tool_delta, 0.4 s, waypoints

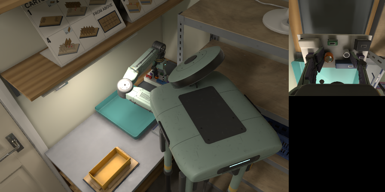R 13 1151 1309, 0 100 1, 80 1 -60, 72. Base. Camera 1300, -6 71 70, 100 9 0

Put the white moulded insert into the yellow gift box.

R460505499499500550489 B500500500
